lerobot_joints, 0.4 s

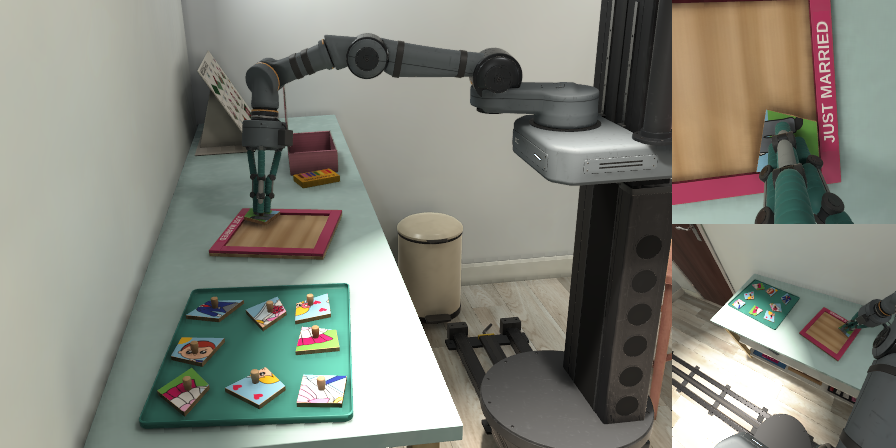R joints 24 -15 73 36 -4 80 -152, 750 -56 44, 12 28 -95, 90 37 22, 13. Torso joints 716. Base. Camera 696 1460 614, -7 -92 -38, -99 10 -5
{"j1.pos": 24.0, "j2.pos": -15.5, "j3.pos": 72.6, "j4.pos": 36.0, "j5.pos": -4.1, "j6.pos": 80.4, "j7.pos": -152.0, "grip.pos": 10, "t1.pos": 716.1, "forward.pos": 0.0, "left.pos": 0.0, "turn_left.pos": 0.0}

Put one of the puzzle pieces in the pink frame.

{"j1.pos": 23.1, "j2.pos": -14.4, "j3.pos": 74.2, "j4.pos": 34.4, "j5.pos": -4.2, "j6.pos": 80.5, "j7.pos": -152.2, "grip.pos": 8, "t1.pos": 716.1, "forward.pos": 0.0, "left.pos": 0.2, "turn_left.pos": 0.0}
